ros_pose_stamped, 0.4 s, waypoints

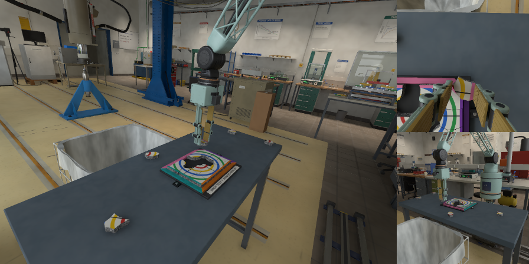R 851 -63 925, 0 -1 -100, -10 -99 1, 46. Camera 423 563 1258, 54 -75 -37, -78 -62 9
pose: {position: {x: 0.8514, y: -0.0627, z: 0.9252}, orientation: {x: 0.999, y: -0.050, z: 0.001, w: 0.003}}
gripper: {position: 0.0462}

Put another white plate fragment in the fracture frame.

pose: {position: {x: 0.8408, y: -0.0109, z: 0.9259}, orientation: {x: 0.953, y: 0.302, z: -0.002, w: -0.001}}
gripper: {position: 0.0369}
